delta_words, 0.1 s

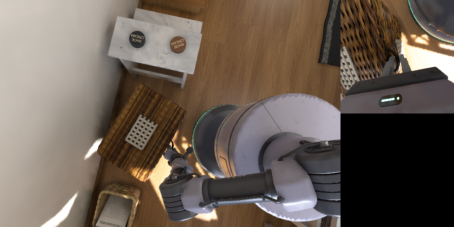R -1 1151 -106, -16 95 26, 83 27 -49, 22. Camera 1441, -1 100 7, 100 1 0

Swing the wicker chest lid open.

R left 4 down 1 away 2 tipaway 0 close 21
